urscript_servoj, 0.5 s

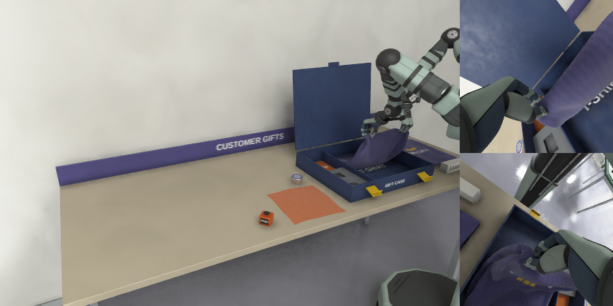R joints 137 12 28 122 17 -29 -133, 374 -127 217, 31 -23 -92, -72 57 -39, 1, tips 15 27 105, 18 42 105, 2 39 105, -10 36 101. L joints 125 18 44 130 39 37 -8, 452 67 221, 12 -4 -99, -95 30 -12, 2, tips 12 -26 105, 18 -41 105, 3 -41 106, -11 -39 102. Torso joints 831. Base. Camera -264 1610 813, 68 -61 -40, -67 -74 -1
servoj([2.3921, 0.2039, 0.4868, 2.1233, 0.3009, -0.5048, -2.3257]) # right
rq_move(252) # right
set_thumb([0.015, 0.027, 0.105]) # right
set_index([0.018, 0.042, 0.105]) # right
set_middle([0.002, 0.039, 0.105]) # right
set_ring([-0.010, 0.036, 0.101]) # right
servoj([2.1811, 0.3078, 0.7681, 2.2731, 0.6828, 0.6528, -0.1312]) # left
rq_move(248) # left
set_thumb([0.012, -0.026, 0.105]) # left
set_index([0.018, -0.041, 0.105]) # left
set_middle([0.003, -0.041, 0.106]) # left
set_ring([-0.011, -0.039, 0.102]) # left
set_torso([0.831])
set_base([0.000, 0.000, 0.0000])

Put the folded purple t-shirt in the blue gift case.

servoj([2.2976, 0.1903, 0.4944, 2.2043, 0.2641, -0.3628, -2.2919]) # right
rq_move(255) # right
set_thumb([0.017, 0.061, 0.089]) # right
set_index([0.016, 0.022, 0.095]) # right
set_middle([0.005, 0.031, 0.100]) # right
set_ring([-0.010, 0.034, 0.100]) # right
servoj([2.0925, 0.2773, 0.7117, 2.3580, 0.6854, 0.8151, -0.0735]) # left
rq_move(255) # left
set_thumb([0.017, -0.058, 0.090]) # left
set_index([0.015, -0.022, 0.095]) # left
set_middle([0.005, -0.030, 0.100]) # left
set_ring([-0.010, -0.038, 0.102]) # left
set_base([0.000, 0.000, -0.0001])
